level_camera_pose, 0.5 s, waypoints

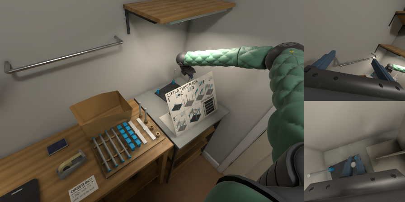R 299 630 895, 47 84 28, 51 0 -86, 11. L -515 132 314, 3 7 100, 100 -6 -3, 110. Base. Head -22 45. Camera 812, 0 71 71, 100 0 0
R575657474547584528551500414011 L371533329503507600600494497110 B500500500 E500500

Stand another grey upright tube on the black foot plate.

R581662478548584525547500412000 E501500
